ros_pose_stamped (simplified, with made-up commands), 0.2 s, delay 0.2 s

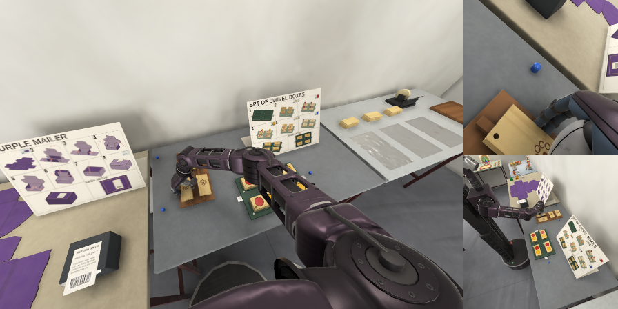R 506 54 25, -2 -24 -97, 7 97 -24, 47, tips 13 10 105, 20 70 105, 5 70 105, -8 34 51, -17 34 46. Base. Camera 125 -27 646, 62 -22 -76, -33 -94 0
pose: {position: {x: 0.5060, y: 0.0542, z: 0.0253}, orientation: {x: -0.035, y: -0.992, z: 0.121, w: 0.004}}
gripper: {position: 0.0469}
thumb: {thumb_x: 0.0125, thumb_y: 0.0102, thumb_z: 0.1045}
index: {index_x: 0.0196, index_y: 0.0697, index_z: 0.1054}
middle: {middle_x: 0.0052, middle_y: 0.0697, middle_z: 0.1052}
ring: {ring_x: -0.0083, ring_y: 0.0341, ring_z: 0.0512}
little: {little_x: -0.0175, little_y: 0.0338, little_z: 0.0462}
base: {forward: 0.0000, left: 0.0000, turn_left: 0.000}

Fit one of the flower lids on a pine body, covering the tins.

pose: {position: {x: 0.5064, y: 0.0522, z: 0.0503}, orientation: {x: -0.035, y: -0.992, z: 0.122, w: 0.004}}
gripper: {position: 0.0319}
thumb: {thumb_x: 0.0137, thumb_y: 0.0315, thumb_z: 0.1006}
index: {index_x: 0.0188, index_y: 0.0581, index_z: 0.1043}
middle: {middle_x: 0.0050, middle_y: 0.0580, middle_z: 0.1029}
ring: {ring_x: -0.0083, ring_y: 0.0340, ring_z: 0.0489}
little: {little_x: -0.0175, little_y: 0.0338, little_z: 0.0439}
